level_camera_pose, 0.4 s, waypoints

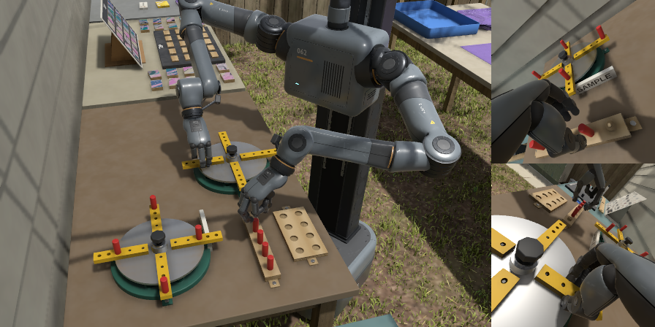R -128 814 1150, 2 100 -1, 24 -1 -97, 21, tips 17 26 123, 25 63 125, 6 63 124, -13 42 57. L 29 787 879, 0 100 0, 86 0 50, 34, tips 16 -22 124, 26 -72 125, 6 -72 125, -13 -40 66. Base. Camera 871, 0 58 81, 100 0 0
R468703538502600499524499403021t500500500i500500500m500500500r500500500 L507697470500600500586500550034t500500500i500500500m500500500r500500500 B500500500

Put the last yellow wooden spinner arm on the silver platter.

R468704538502600499524499403006t502519495i499489497m500492497r500499501 Lm500499500
